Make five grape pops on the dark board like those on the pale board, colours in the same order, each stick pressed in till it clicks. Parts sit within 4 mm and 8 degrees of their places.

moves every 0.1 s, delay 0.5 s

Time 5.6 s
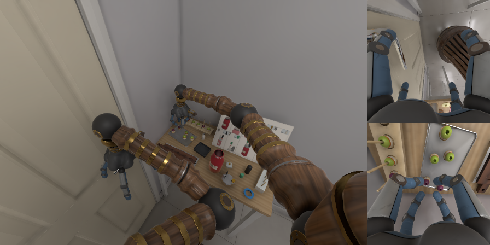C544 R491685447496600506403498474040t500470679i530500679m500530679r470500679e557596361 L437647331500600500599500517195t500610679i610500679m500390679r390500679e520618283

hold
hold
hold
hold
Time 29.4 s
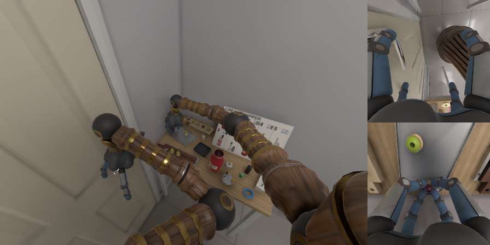C544 R479695441488599507404490474021t500479680i521500680m500520680r480500680e554603359 L437648331500600500599500517195t500610679i610500679m500390679r390500679e520618283

R499490498
R501483495m500488494e505491503
R503477488
R507477477
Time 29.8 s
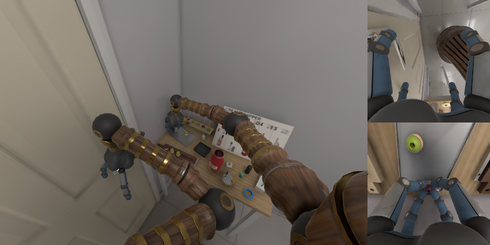C544 R479696441488599507404490474018t500480679i520500678m500518679r482500679e554604359 L437648331500600500599500517195t500610679i610500679m500390679r390500679e520618283

R512483463
R515490455e543502493
R516494452e540502492
R516494452e537504490
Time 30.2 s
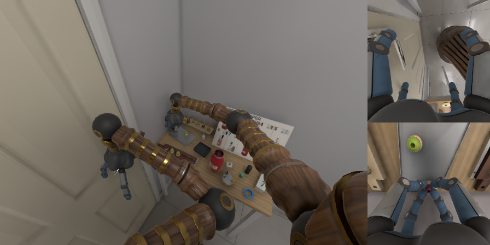C544 R479689439488599507404490474018t500480679i520500678m500518679r482499679e559600359 L437648331500600500599500517195t500610679i610500679m500390679r390500679e520618283

R515495451e534505489
R515495451e532505488
R515495452e530506487
R515495453e527504488
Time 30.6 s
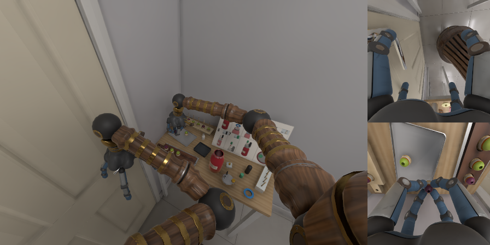C544 R485684422488599508404491474018t500480679i520500678m500518679r482499679e578600357 L437648331500600500599500517195t500610679i610500679m500390679r390500679e520618283

R515496455e525503488
R513497461e520504489
R509500468i489499494r512502493e515506490
R506504478e509505493
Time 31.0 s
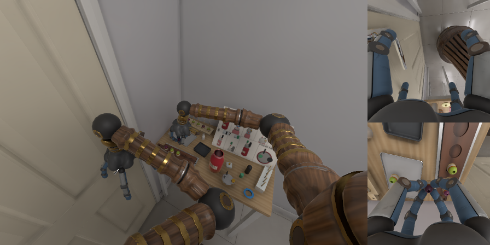C544 R492682401488599508404490474018t500480679i520500678m500518679r482499679e594602351 L437648331500600500599500517195t500610679i610500679m500390679r390500679e520618284

R503506488
R501505494
hold
hold
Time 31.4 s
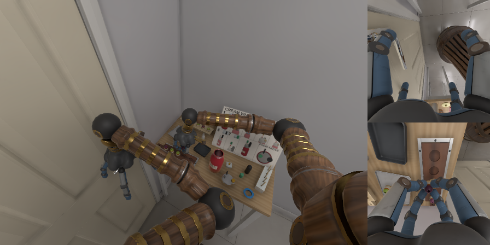C544 R497681384488599508404490474018t500480679i520500678m500518679r482499679e604604345 L437648331500600500599500517195t500610679i610500679m500390679r390500679e520618284

hold
R499507499
R499514499
R499516499
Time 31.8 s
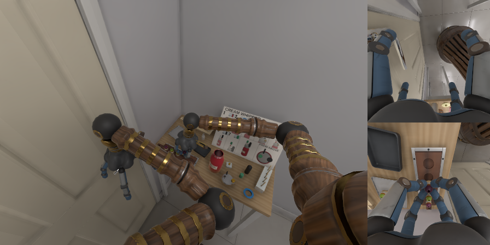C544 R498683381488599507404490474018t500480679i520499678m500518679r482500679e605605344 L437648331500600500599500517195t500610679i610500679m500390679r390500679e520618284

R499515500
R499512499
R499509499
R500506499
R500505499
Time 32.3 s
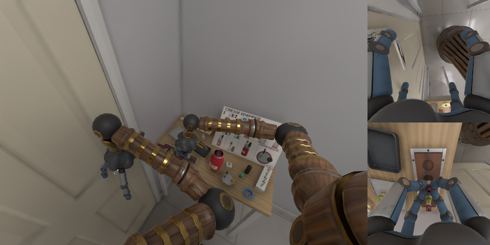C544 R498687381488599507404490474018t500480679i520499678m500518679r482500679e605608343 L437648331500600500599500517195t500610679i610500679m500390679r390500679e520618284

hold
Rt500509496m501489495r512502494
hold
hold
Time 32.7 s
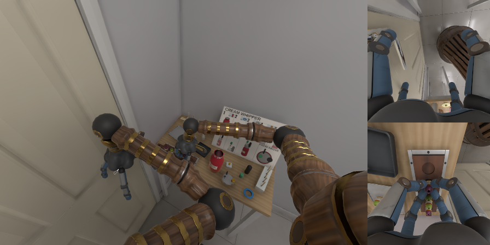C544 R498693381488599507404490474018t500480679i520499678m500518679r482500679e604610343 L437648331500600500599500517195t500610679i610500679m500390679r390500679e520618284

hold
Rt500504498i493499497m500493497r507500497
Rt500501500i499500500m500499500r501500500
Rt500499500i501500500m500501500r499500500
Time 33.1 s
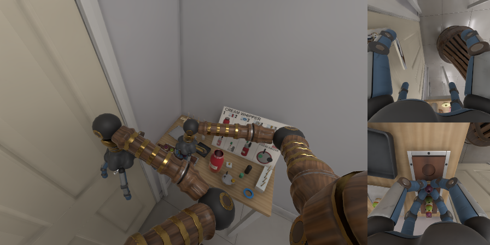C544 R498694381488599507404490474018t500481678i520500678m500518679r482500679e604611342 L437648331500600500599500517195t500610679i610500679m500390679r390500679e520618284

Rt500498500i502500500m500501500r499500500
Rt500498499i502500499m500502499r498500499
Rt500497499i503500499m500502499r498500499
Rt500491500i508500500m500510499r491500499
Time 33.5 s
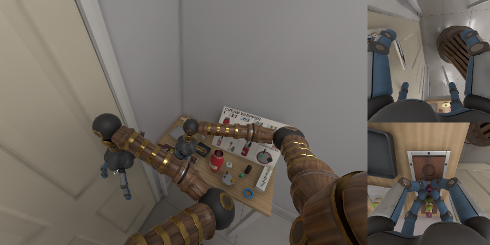C544 R498694381488599507404490474019t500481679i521500679m500520680r481501680e604611342 L437648331500600500599500517195t500610679i610500679m500390679r390500679e520618284

Rt500489501
Rt500489501i505500501m500507500
Rt500491501i503500501
R499497499i502500501
R499492499500500499500t500497501i500499500m500499500r500499500
R499484502499500498500t500505499i495500498m500494498r505499498e497488507
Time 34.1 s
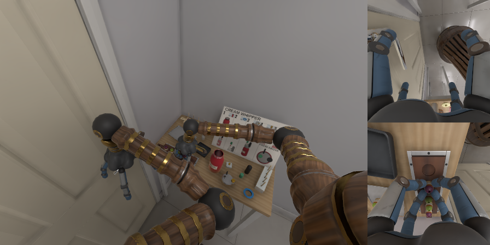C544 R498694381488599507404490474030t500475678i526500678m500525679r476501678e604611342 L437648331500600500599500517195t500610679i610500679m500390679r390500679e520618284

R500478509499500498500t500509497i490500495m500490495r509500496e495483510
R502479521499500498500t500503500i501500500m500501500r499500500
R504488536499500498500i501500501m500502501r499500501
R504496546498500498500t500501500i499500500m500499500r501500500
